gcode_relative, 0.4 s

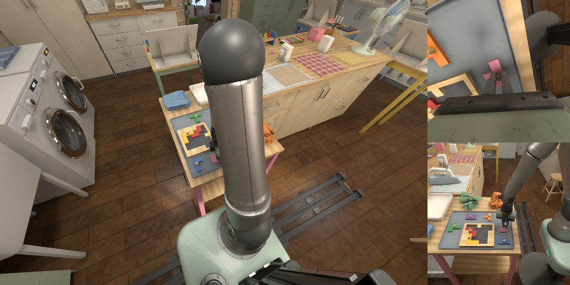R 362 -70 30, 0 0 -100, -97 26 0, 11. Camera 0 120 683, 55 -25 -80, -41 -91 0

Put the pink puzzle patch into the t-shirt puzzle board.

G91 G1 X0.5 Y0.0 Z34.9 A0.0 B0.0 C2.1 S0.5
